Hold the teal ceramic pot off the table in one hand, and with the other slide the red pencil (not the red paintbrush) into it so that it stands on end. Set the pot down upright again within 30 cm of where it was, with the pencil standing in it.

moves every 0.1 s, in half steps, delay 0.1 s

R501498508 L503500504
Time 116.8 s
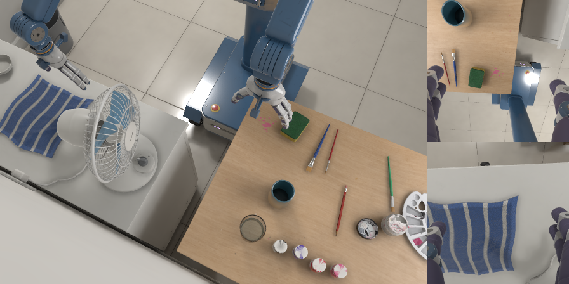C569 R369751407501600499591499458126t500425646i512574647m488574647e417658470 L522712355500600500410500544126t500575645i512426647m488426647e559627429

hold
hold
hold
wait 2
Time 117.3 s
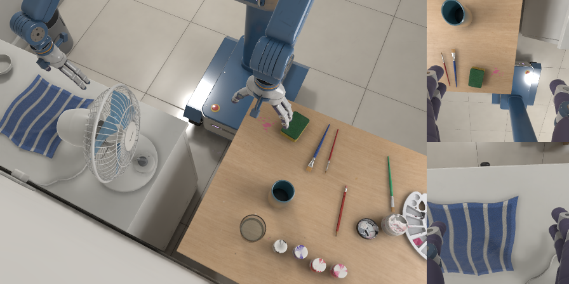C569 R368751408501600499590499457126t500425646i512574647m488574647e417658471 L523712355500600500410500544126t500575645i512426647m488426647e559627429

hold
L501498504
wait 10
R505496507500502500500t500501500i500499500m500499500 L505498503t500499500i500501500m500501500
R516492510499502496500t500512500i500488500m500488500 L510504498t500488500i500512500m500512500
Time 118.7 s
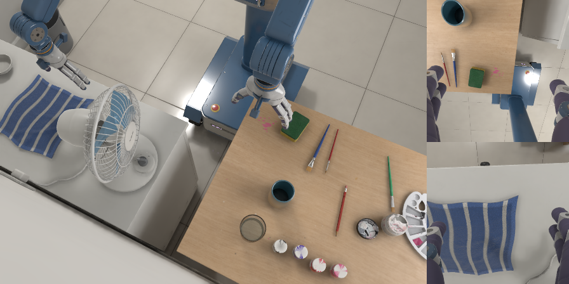C569 R368751408501600499590499457126t500425646i512574647m488574647e417658470 L522712355500600500410500544126t500575645i512426647m488426647e559627429

R532486511498502490500 L521514492
R557478513499504482500t500511499i500489499m500489499 L538528483498498500500t500489500i500511500m500511500
R579472511500506476500t500507499i500490499m500490499 L551538475498496498500t500492499i500511499m500511499
R595468510499506470500t500506500i500489500m500489500 L559546468498496498500t500494500i500511500m500511500
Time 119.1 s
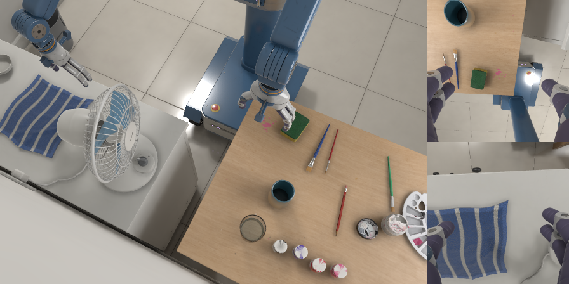C569 R377748409510599498589490456105t500438646i512560647m488560647e418654473 L528716352500600500410500543107t500563646i512439647m488439647e564628424

R601466511498506466500t500506500i500488500m500488500 L563552465498496498500t500494500i500511500m500511500
R601466511498506464500t500506500i500488499m500488499 L563552465498496498500t500494500i500512499m500512499
R601468509498506464500t500507500i500488495m500488495 L563552465498496498500t500493500i500512496m500512496
R600470505498506464500t500508500i500488490m500488490 L565554463495496497500t500492500i500512491m500512491
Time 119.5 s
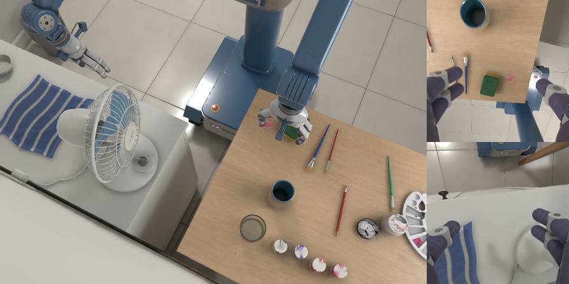C569 R399741410534594497582469453084t500445646i512546646m488546646e421647478 L540727344501600499409501541085t500555646i512453646m488453646e575634414

R602470505500506462500t500509500i500487485m500487485 L569556462497494496500t500492500i500514485m500514485
R604472501500506462500t500509497i500489489m500489489 L571558462498494498500t500491497i500511488m500511488
R603472499500506462500t500509493i500489493m500489493 L568560460498496498500t500491493i500510492m500510492
R601476497500506462500t500509490i500490498m500490498 L568560458495496497500t500491490i500510497m500510497
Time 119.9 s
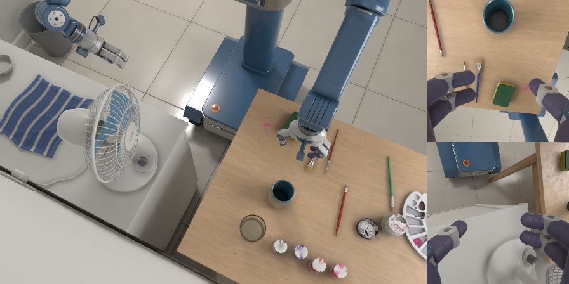C569 R421735410557582495569449450058t500456644i512531632m488531632e425644478 L554740335501600498407502538059t500545644i512469632m488469632e585642405

R602478493501506459500t500513486i500494499m500494499 L570562458497494496500t500488486i500506499m500506499
R602480489501506459500t500511490i500495500m500495500 L570562458497494496500t500489490i500505500m500505500
R603482487501504459500t500509494i500496500m500496500 L572564455497496496500t500491494i500504500m500504500
R603484483501504459500t500506498 L572564455495496497500t500494498i500504500m500504500
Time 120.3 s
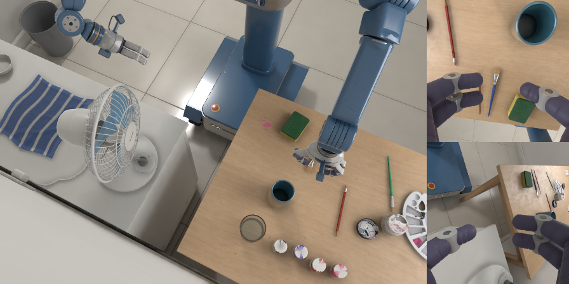C569 R443730408577563493551432447036t500470630i512523631m488523631e430643473 L568754325503600497406504535037t500531630i512477631m488477631e591654396

R600486481499504460500t500505500 L568564458495494497500t500494499
R600488479499504460500t500505500m500500499 L568564456t500493500
R598490477501504459500t500505499i500499499m500499499 L566564456497496496500t500495500
R593492476502502461500t500504500i500499500m500499500 L562562459497496496500
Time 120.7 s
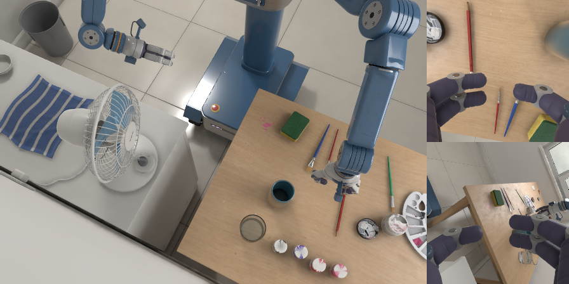C569 R465727404591540492529422445027t500476630i512520631m488520630e438645462 L582768315504600496405505532027t500524629i512480630m488480630e592668389

R587494477502502465500t500501499i500498499m500498500 L556558462498496498500t500499499i500502499m500502499
R566494485502502473500t500499500i500500501m500500501 L544542474496496499500t500501500i500500501m500500501
R545496492501502482500t500501500i500501500 L530524487t500499500i500499500m500499500
R522496500498500490500 L516506499i500499500m500499500
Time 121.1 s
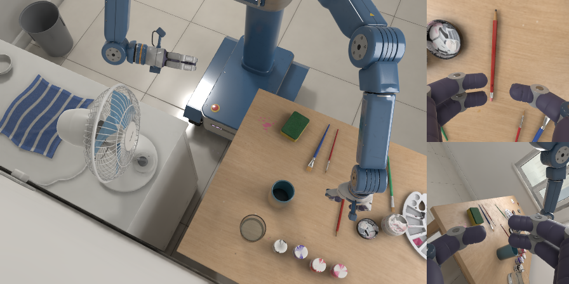C569 R479725400597521492512419443024t500478629i512519630m488519630e446648454 L592779307505600496405506530024t500522629i512481630m488481630e591679385

R509498503499500494500
hold
hold
hold
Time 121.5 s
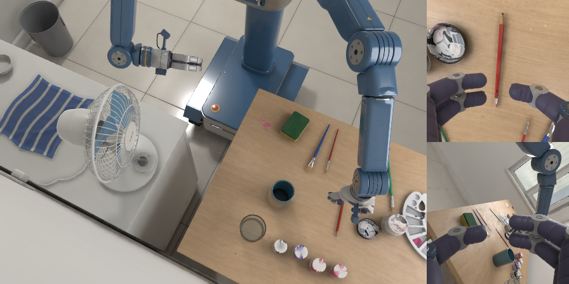C569 R482725399598515491508418443023t500479629i512520630m488520631e448650452 L593781306505600494405507529024t500521629i512480630m488480630e590682384

hold
R503498506
R503496506 L508494513
R503496506
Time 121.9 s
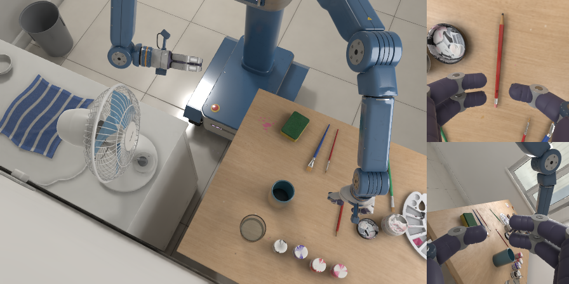C569 R482725399598515491508418443023t500479629i512520630m488520631e448650452 L593781306505600494405507529024t500521629i512480630m488480630e591682384

hold
hold
hold
L506506509
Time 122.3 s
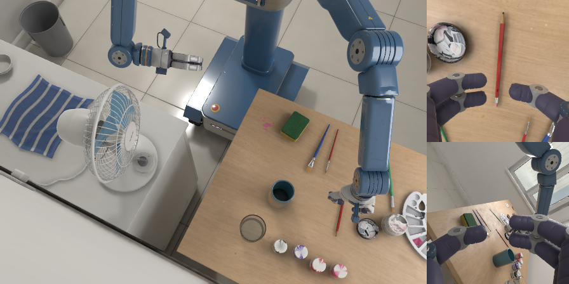C569 R483725399598516491508418443023t500479629i512520630m488520631e449649452 L593781306505600494405507529024t500521629i512480630m488480630e591681384

L505518507
L507536505
L507550503500502500500
L505554505
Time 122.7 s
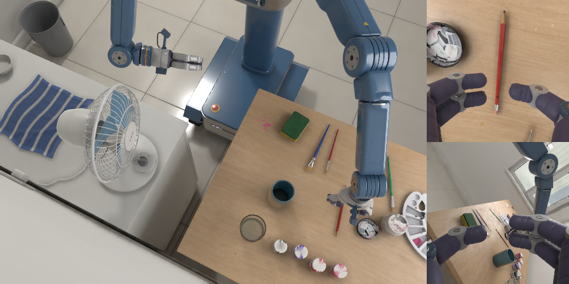C569 R482725400598516491508418443023t500479629i512520630m488520631e449649452 L594789305505600495405506530024t500521629i512480630m488480630e588689382

L504550510
L504536511
L504524513t500495500i500505500m500505500
L504512513500500498500
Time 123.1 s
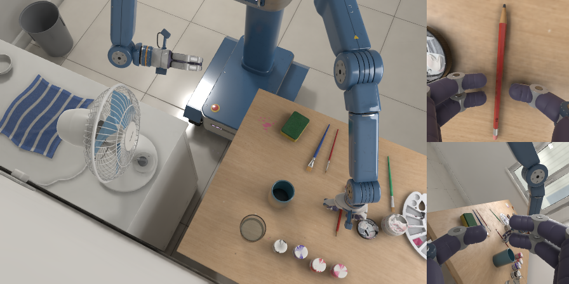C569 R482725399598516491508418443023t500479629i512520630m488520631e449649452 L594799304505600495405506531023t500520629i512481630m488481630e586699381

L505504515
Lt500498501i500505500m500505500
Lt500499501i500505500m500505500
Lt500499501
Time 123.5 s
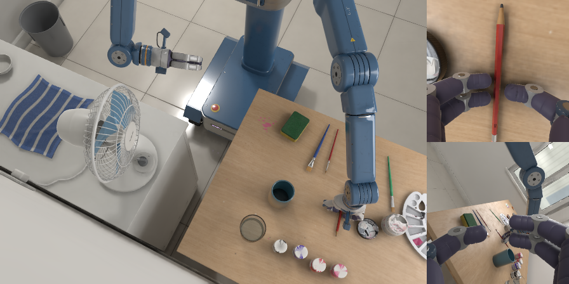C569 R482725400598515491508418443023t500479629i512520630m488520631e448650452 L593799304505600495405506531012t500516628i512487630m488487630e585701381

Lt500503501i500505500m500504500
Li500505501m500504501
Lt500504502m500504501
Li500505500m500504501
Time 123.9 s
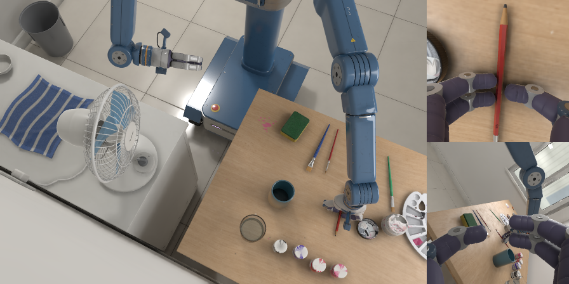C569 R482725400598515491508418443023t500479629i512520630m488520631e448650452 L594799304505600495405507531008t500517628i512492631m488491630e585701381

Li500504500m500504501
Lt500498501i500501499m500501500
Lt500493499i500504498m500503499
Lt500490497i500506496m500506497
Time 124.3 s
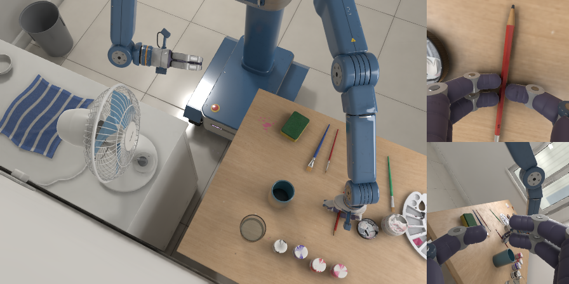C569 R482725400598515491508418443023t500479629i512520630m488520631e449650452 L593799304505600495405506531004t500515628i512495630m488494630e585701381

hold
L507494517t500496499i500504498m500504498
L509484517t500499500i500502499m500502499
L509466515t500499500m500501499
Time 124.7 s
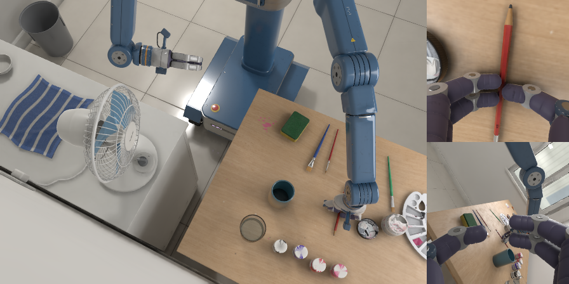C569 R482725400598515491508418443023t500479629i512520630m488520631e449650452 L593799304505600495405506531001t500513628i512496630m488495629e585700381

L507444515
L503420516t500496499i500503499m500502500
L499406518500498500500i500504499m500503500
L487412531503496504500t500495498m500503499
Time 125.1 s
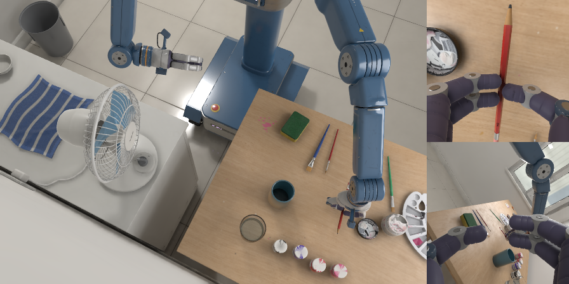C569 R482725400598515491508418443023t500479629i512520630m488520631e449650452 L593785305505600495405506531001t500513629i512495630m488495630e588687383

L472426541507494507500t500494497i500506497m500504498
L452442555512492510500m500505498
L438456565516492511500t500493496i500507496m500505497
L433464572516492513500t500492496m500506497
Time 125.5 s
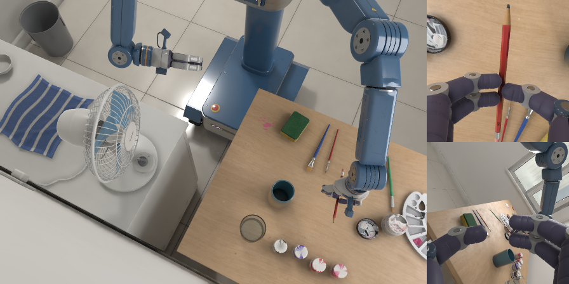C569 R483725399598515491508418443023t500479629i512520630m488520631e449650452 L582772314497600502404497527000t500513629i512496631m488495630e591672387

L431466572517490515500
L429466573519490515500
L427466571519490515500t500491494i500508495m500507496
L425466572519492515500
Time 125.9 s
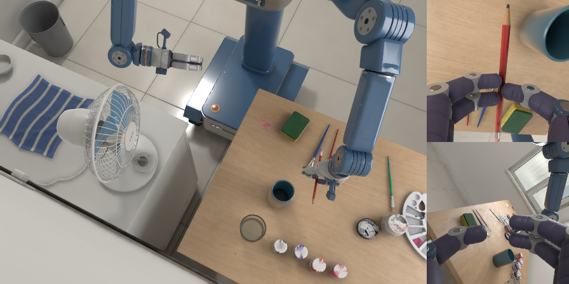C569 R483725399598516491508418443023t500479629i512520630m488520631e449650452 L565765328486598513403484520000t500513629i512496631m488495631e590662391

L427466571519492515500
L425466572519492517500t500490493i500510494m500508495
L427468569519490517500
L427468569519492515500
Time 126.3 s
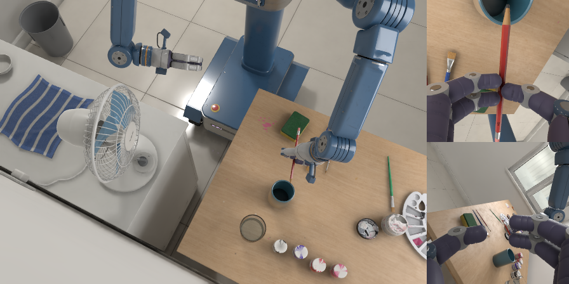C569 R483725399598515491508418443023t500479629i512520630m488520631e449650452 L548759342474594524405471512000t500513629i512496631m488496630e587655395

R500500502 L425468572519492515500
L423466572521492515500
L425466570521492515500
R503498504 L426468567519492515500
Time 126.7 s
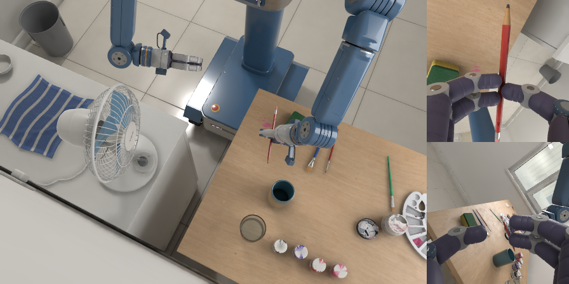C569 R482725399598515491508418443023t500479629i512520630m488520631e448650452 L533752354465588533408462504000t500513629i512496631m488496630e582650397

L425468570521492515500
L425468570521492515500
L424468568521494515500
L422468568521494515500
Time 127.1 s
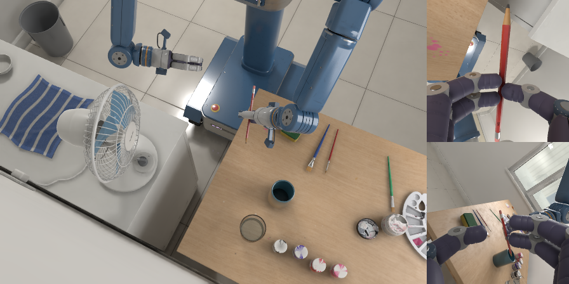C569 R482725399598516491508418443023t500479629i512520630m488520631e448650452 L514745370454577544412453492000t500513629i512496631m488496630e570644402

L420468568521494515500
L426470563518494513500
L433472560518494513500
L449480547514496510500
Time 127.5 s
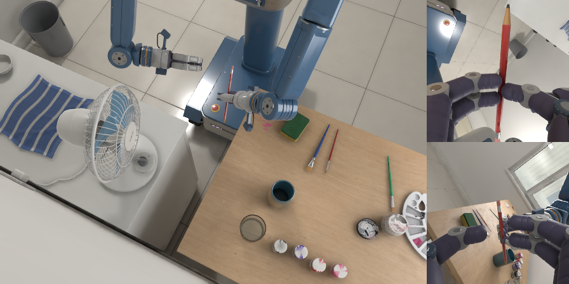C569 R482725399598516491508418443023t500479629i512520630m488520631e448650452 L498738383446567552417447482000t500513629i512496631m488496630e558641408

L467486530510496509500
L484492515505498505500
hold
hold
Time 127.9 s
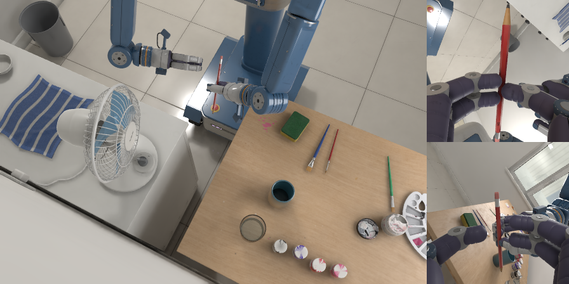C569 R482725399598516491508418443023t500479629i512520630m488520631e448650452 L493737387444563554419445479000t500513629i512496631m488496630e554640410

hold
R512500502
R524504500
R540506497498500500500
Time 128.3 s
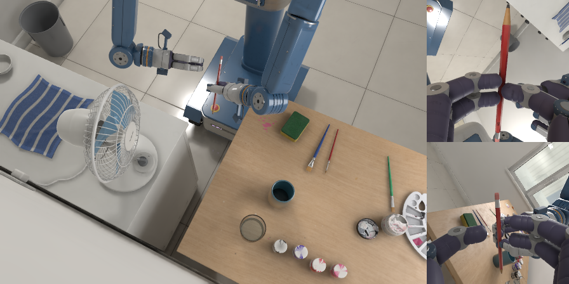C569 R485726399598515491508418443023t500479629i512520630m488520631e451650451 L493737387443563554419445479000t500513629i512496631m488496630e554640410

R552506495
R552506495
R544504497t500505500i500495500m500495500
R530502499 L501498504
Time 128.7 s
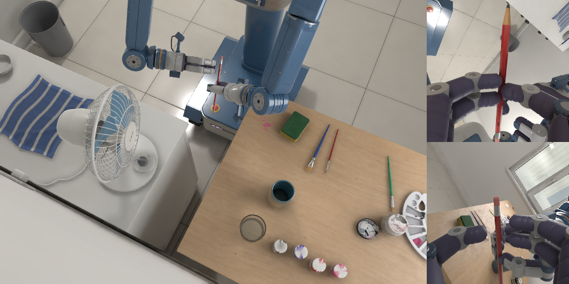C569 R494727398598516491508418443022t500480629i512520630m488519631e461650447 L494737387443563554419445479000t500513629i512496631m488496630e554640410

R518500501m500495499 Lt500489493i500509495m500507496
Rt500503500i500495500m500495499
Rt500502500i500495500m500495500
Rt500503500i500495500m500495500
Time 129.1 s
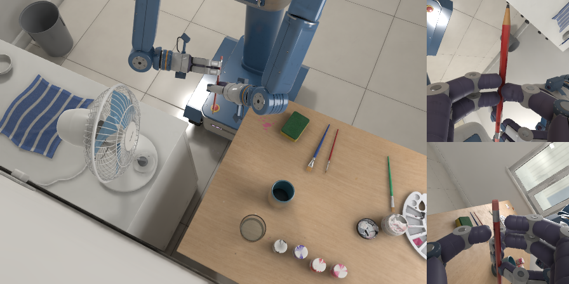C569 R496728397598516491508418443011t500485629i512514631m488513630e464651447 L493737387443563554419445479000t500512629i512496631m488495631e554640410

Rt500503500i500495500m500495500
Rt500504500i500495500m500495500
Rt500504500i500495500m500495500
Rt500504500i500495500m500495500
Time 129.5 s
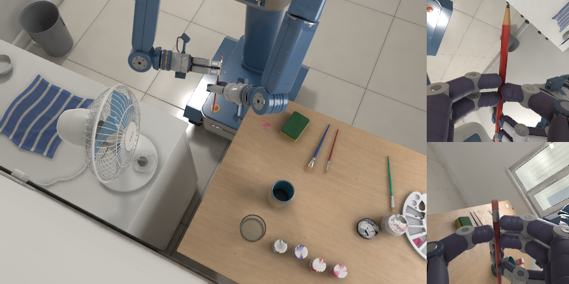C569 R496728397598516491508418443002t500488630i512508631m488508631e464651447 L493737387443563554419445479000t500512629i512496631m488495631e554640410

Rt500501499i500499499m500499499
Rt500502498i500498498m500498498
Rt500504498i500497498m500496498
Rt500504498 Lt500492494i500507496m500506497
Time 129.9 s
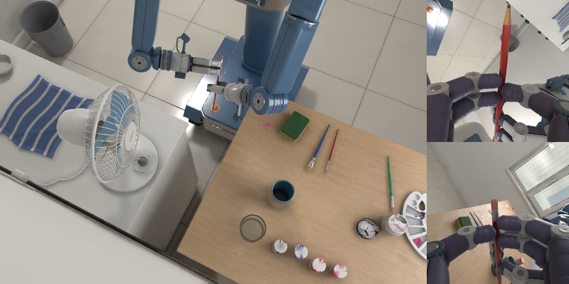C569 R496728397598516491508418443001t500489629i512507630m488507630e464651447 L493737387443563554419445479000t500512629i512496631m488495631e554640410

R505496503i500496499 L501496504t500497498i500502499m500502499
R505494503t500505497i500496498 L501494504t500501500i500499500m500499500
Ri500495498m500495498 Lt500503500i500497500m500497500
R503496504 L502494502t500506500i500495500m500495500
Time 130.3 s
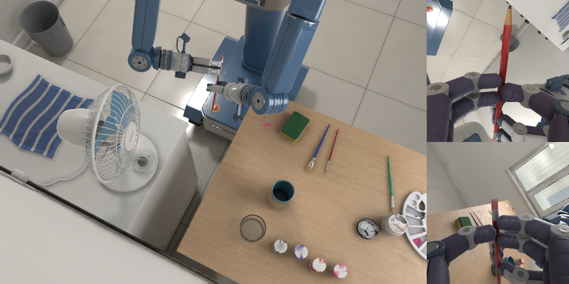C569 R496727397598516491508418443001t500489630i512507631m488506631e464650447 L493736387443563554419445479002t500513629i512495631m488494631e554640410

Rt500506496i500494497m500495497 L508490497t500516500i500481499m500485499
L516484489t500516500i500483499m500481499
Rt500507495m500494496 L531474477500498500500t500510500i500484500m500484500
R504496499504502499500 L541470465502494498500t500497500i500496500m500495500
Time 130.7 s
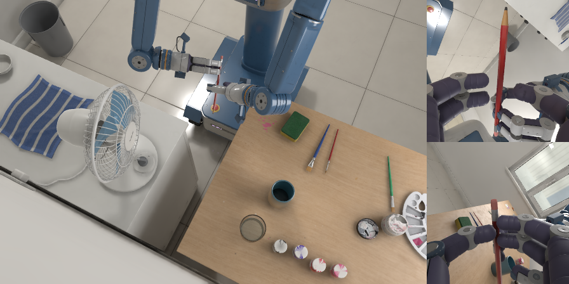C569 R496727397598516491508418443000t500489630i512507631m488506631e464650447 L496733384443563553419445478034t500529630i512478630m488478630e559639409

R501490494510506498500t500508495i500493496m500493496 L551476455503486495500t500504501i500489502m500489502
R498486488514510500500 L556488450505478493500t500509508i500483515m500483515
R497482482520514497500t500509494m500492495 L560500445507472491500t500526515i500469516m500469516
R497480480524516496500 L564508445510466490500t500525513i500475511
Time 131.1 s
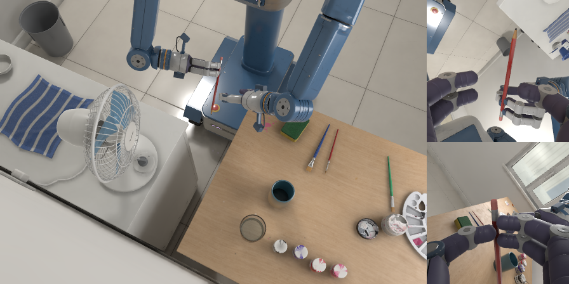C569 R496725394598516486503424435000t500489630i512507631m488506631e464649448 L508731373438563547421450464061t500538637i512460643m488459643e575641405

R496480478524518496500t500510494i500492495 L564514445510464490500t500522508m500486503
R496482478523518494500 L564516445511464492500i500491500m500492500
R496480478523516492500 L564520445513464492500m500495500
R494480479523516492500 L564524445515464493500
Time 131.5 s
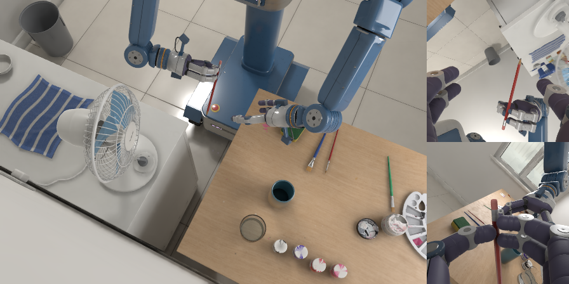C569 R494722389596515477492436424000t500489630i512507631m488506631e464647449 L519734362431562537430457443098t500559646i512443646m488444646e588645402

R496480478523516490500 L564528445513464496500t500501500
R496480478522518488500 L566530446513464496500
R496480478522518488500 L566534448516466497500
R496480478522516488500 L566538446518466499500
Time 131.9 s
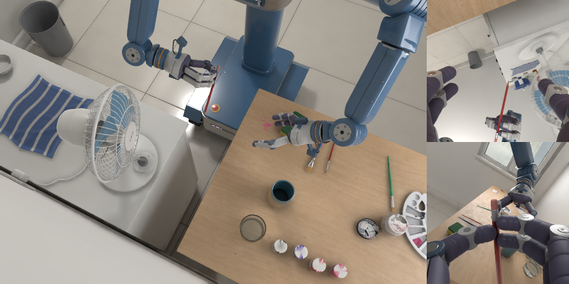C569 R493717383593513467476453415000t500489630i512507631m488506631e465645451 L534741348424560524449467420102t500560646i512441646m488441646e605658399

R496480478522516488500 L564542447518466501500
R496482478522516486500 L564546447518466501500
R496482478522514484500 L564550449518466501500
R496480478519514483500 L563552451519466503500
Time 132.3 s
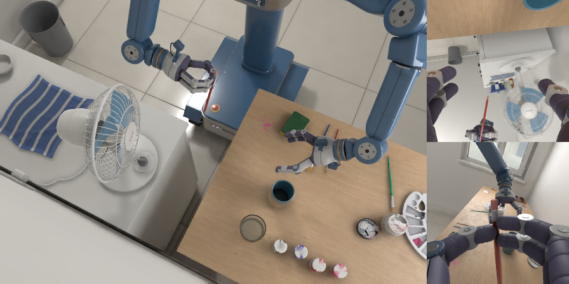C569 R491714377590511459463471412000t500489630i512507631m488506631e466645452 L547752335418556513471479407102t500560646i512441646m488441646e609669395

R496480478519514483500 L562556449519468507500
R497480480519514483500 L562560447519468507500
R497482480519514483500 L558560450519470507500
R497484482517512483500 L553554456518472509500
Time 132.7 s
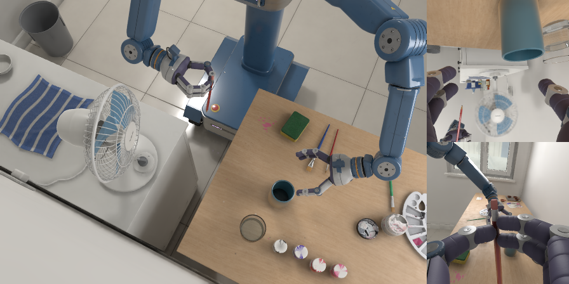C569 R490710371587506450451490413000t500489630i512507631m488506631e467644452 L559765323413550502494493400102t500560646i512441646m488441646e606684389

R500486488512508488500 L538538471513480506500
R501490492507506491500 L526524484509486505500
R502494500503502495500 L513510496
hold
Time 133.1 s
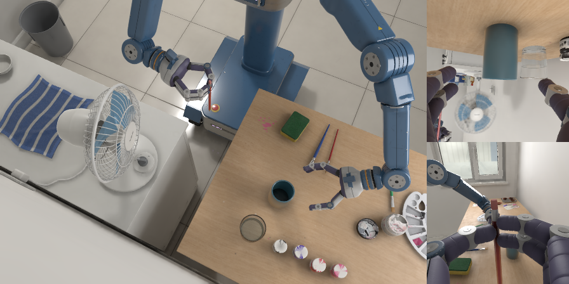C569 R489708369585504447447499415000t500489630i512507631m488506631e468644451 L565772317411546497504500400102t500560646i512441646m488441646e603696386

hold
R503496504
L501496508
L493500507
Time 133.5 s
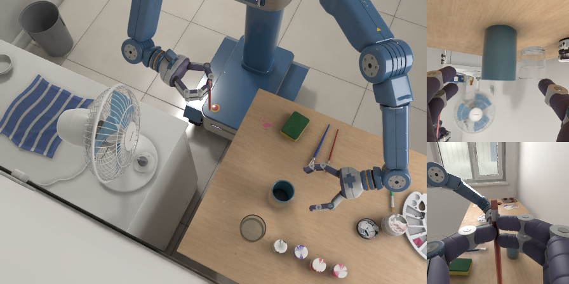C569 R489708369585504447447499415000t500489630i512507631m488506631e468644452 L565772317411546497504500400102t500560646i512441646m488441646e603695386

L483504507
Rt500510493m500491494 L465514506
L450522504
L442526506
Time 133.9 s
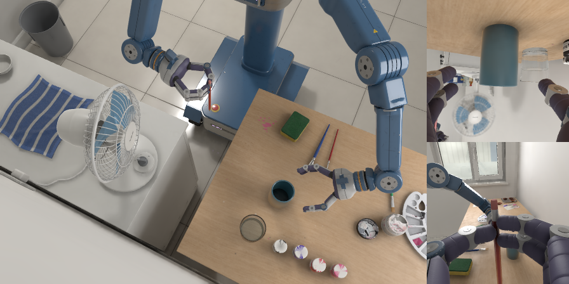C569 R489708369585504447447499415000t500489630i512507631m488506631e468644452 L557775317411546497504500400102t500560646i512441646m488441646e598697384

L442526506
L452520506
L465516506t500493500i500507500m500506500
L481508505t500487500i500513500m500512500
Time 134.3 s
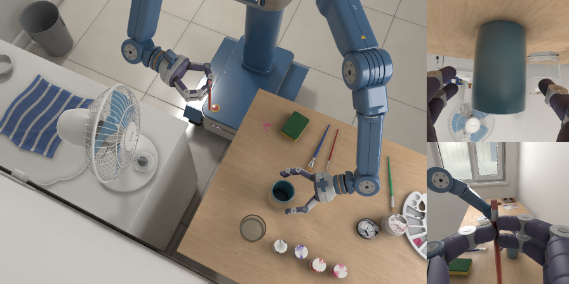C569 R489708369585504447447499415000t500489630i512507631m488506631e468644452 L546781316411546497504500400100t500559646i512442646m488442646e591700382

L491502506i500513500m500512500
L497498507t500492500i500513496m500512497
Lt500496500i500513490m500512491
Lt500497500i500507494m500510491
